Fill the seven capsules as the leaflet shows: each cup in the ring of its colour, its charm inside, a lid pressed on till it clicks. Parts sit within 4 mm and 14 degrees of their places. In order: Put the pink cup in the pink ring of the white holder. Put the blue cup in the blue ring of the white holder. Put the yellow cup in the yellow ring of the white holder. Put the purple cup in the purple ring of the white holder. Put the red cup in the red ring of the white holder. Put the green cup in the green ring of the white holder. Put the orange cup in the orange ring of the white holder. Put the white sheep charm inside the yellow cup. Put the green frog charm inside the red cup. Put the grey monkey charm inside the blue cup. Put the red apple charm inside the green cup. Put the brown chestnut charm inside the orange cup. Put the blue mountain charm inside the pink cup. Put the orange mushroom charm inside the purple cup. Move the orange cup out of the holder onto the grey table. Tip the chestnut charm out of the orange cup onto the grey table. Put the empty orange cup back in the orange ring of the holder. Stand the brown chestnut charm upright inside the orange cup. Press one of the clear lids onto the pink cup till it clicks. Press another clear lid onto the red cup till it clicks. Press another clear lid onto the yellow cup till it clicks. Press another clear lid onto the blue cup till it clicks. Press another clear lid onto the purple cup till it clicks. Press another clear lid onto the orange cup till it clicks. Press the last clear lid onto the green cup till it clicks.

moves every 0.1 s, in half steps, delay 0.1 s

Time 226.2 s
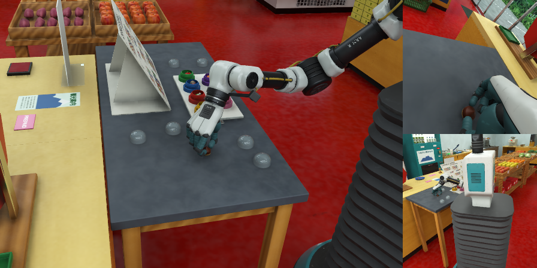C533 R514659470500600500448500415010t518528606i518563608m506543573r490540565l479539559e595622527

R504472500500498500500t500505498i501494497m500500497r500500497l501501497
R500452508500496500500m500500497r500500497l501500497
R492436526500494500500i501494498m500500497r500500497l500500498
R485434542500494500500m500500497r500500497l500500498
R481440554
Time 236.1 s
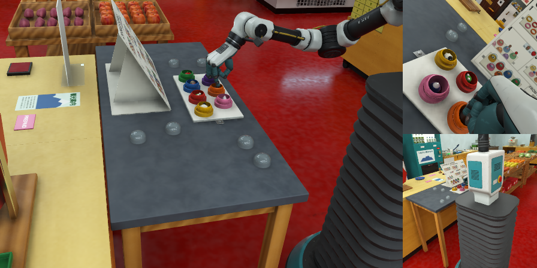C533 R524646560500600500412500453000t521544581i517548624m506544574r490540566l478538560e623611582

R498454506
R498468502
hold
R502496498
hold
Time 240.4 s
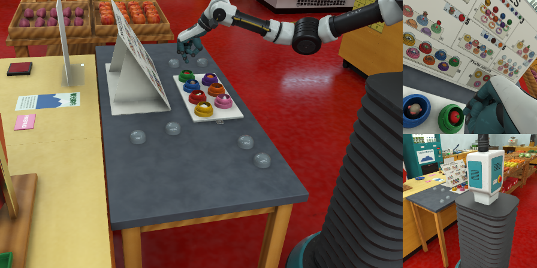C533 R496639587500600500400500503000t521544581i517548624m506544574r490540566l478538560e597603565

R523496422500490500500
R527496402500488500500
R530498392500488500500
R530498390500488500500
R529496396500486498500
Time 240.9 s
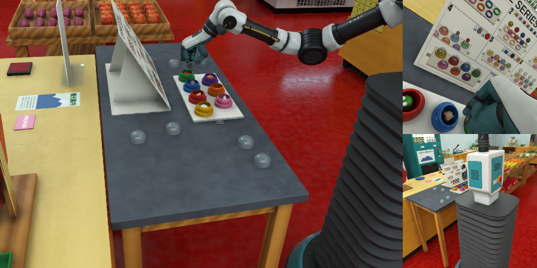C533 R501639567500600500400500495000t521544581i517548624m506544574r490540566l478538560e602612562

R527496406498488498500
R521496426498490500500
R515496448500494500500
R508496472
hold
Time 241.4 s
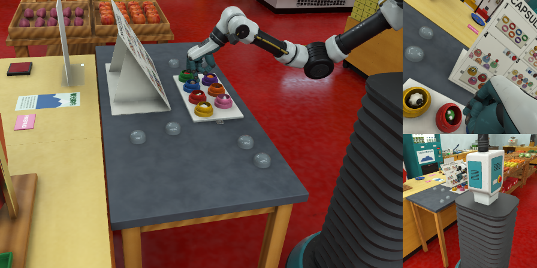C533 R507639545500600500401500485000t521544581i517548624m506544574r490540566l478538560e605620551

hold
hold
R504514492
R506532484
R506536484498498500500
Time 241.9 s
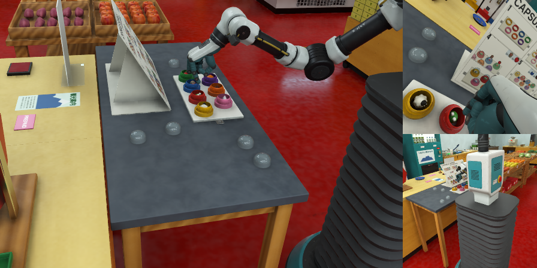C533 R507641544500600500401500485000t521544581i517548624m506544574r490540566l478538560e606621550

R504524490
R502518496
R502514500
R502506504
R502500508
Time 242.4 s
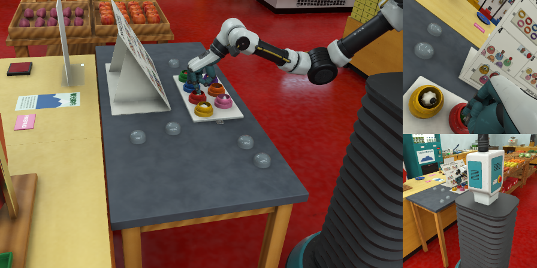C533 R508648543500600499401500485000t521544581i517548624m506544574r490540566l478538560e608623549

R502496508i499503502
R502494508
R502480506i500501500
R500466502i500497499
R500454500i500499500
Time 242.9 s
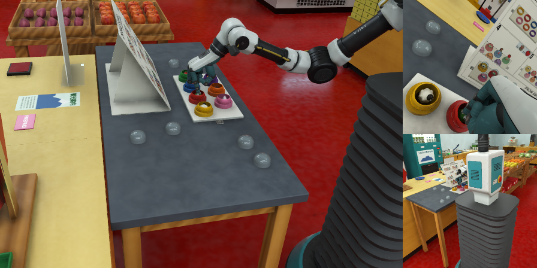C533 R507646545500600499401500485000t521544581i517548624m506544574r490540566l478538560e607621551

R500456500
R500468502
R502484500
hold
hold
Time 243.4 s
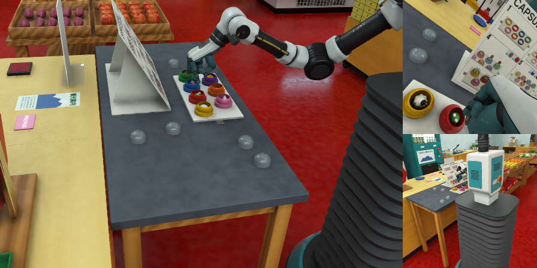C533 R507639545500600499401500484000t521544581i517548625m506544574r490540566l478538560e605620552

hold
Rt500500502i500503501m500500501
Rt499498517i499517504m499500512
Rt497481538i501535504m499509532
Rt495458540i504545500m499538546
Rt496448523i506538496m501559536l501501500
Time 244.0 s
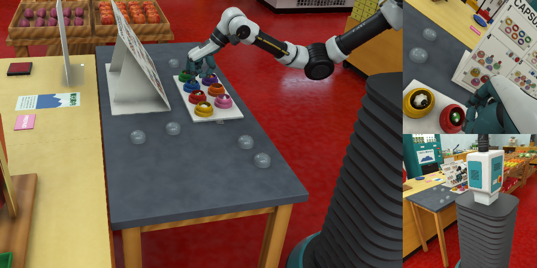C533 R507639545500600499401500485025t518527618i518580629m505554609r490540566l478538560e605620552

Rt498463506m501544518
Rt499482498i504514496m501527502
Rt499494498m500511499
Rm500507499
hold
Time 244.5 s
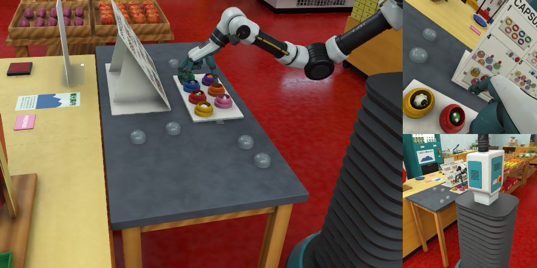C533 R507639545500600499401500485096t515489623i524601626m506606625r490540566l479539560e605620552

R506496490500496500500t500516501i500491499m500488500
R516498474500490500500t500518501
R529500454500480500500t500515501i500491499m500488500
R539502435502470500500t500507500i500497499m500489500
R543502425500464500500i500494500m500495500
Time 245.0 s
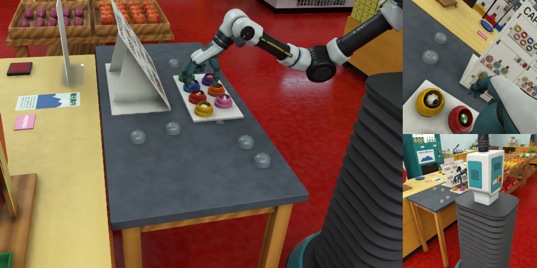C533 R512640537500600500404500472069t515507624i524591625m506591625r490540566l479539560e608622550

R545504421500462500500m500495500
R545504423500462500500t500504500i500498500m500499500
R547506421500462500500t500501500i500499500m500498500
R547504423500462500500
R547504423500462500500t500498500
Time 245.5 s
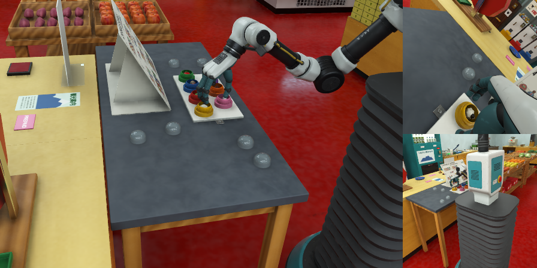C533 R523642518500600500419500442062t515510624i524586625m506586625r490540566l479539560e612628541

R547504421500462500500
R547504421500462500500t500499500
R545504421500462498500
R545504423500462498500
R545504423500464500500
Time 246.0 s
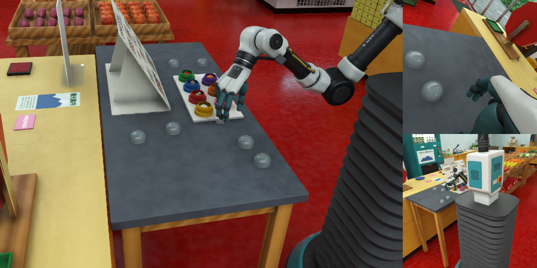C533 R535644498500600501443500418063t515508624i524586625m506586625r490540566l479539560e616631525

R543504429500466500500
R537502439500470500500
R527500454500478500500
R516498472500488500500
R508498488
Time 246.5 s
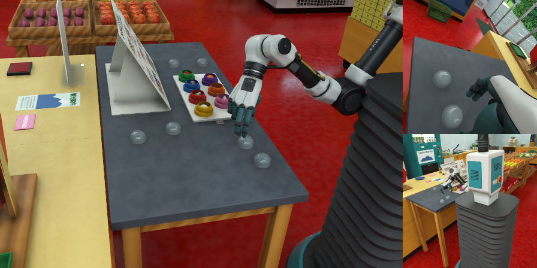C533 R542645484500600501462500407063t515508624i524586625m506586625r490540566l479539560e619631513

hold
hold
R506512500498498498500
R508530500
R506542502
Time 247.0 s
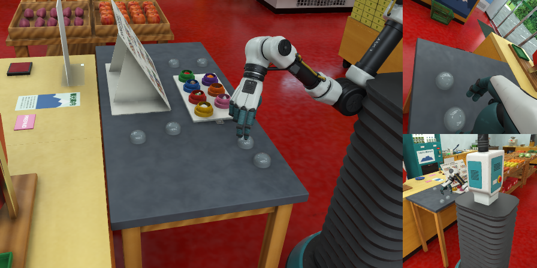C533 R543647484500600500463500407063t515508624i524586625m506586625r490540566l479539560e619632513

R504544500
R504538498
R502528498t500506500i500494500m500495500
R502514498
R502506500i500495500m500495500
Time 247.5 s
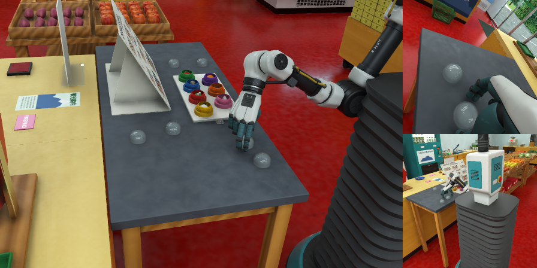C533 R543657484501600500463500407057t515511624i524583625m506583625r490540566l479539560e623634515

Rt500504500i500495500m500495500
Rt500504500i500495500m500495500
Rt500504500i500495500m500495500
Rt500504500i500495500m500495500
Rt500499500i500501500m500498500
R502486500t501512498i500495499m500495498r500501499l500500499
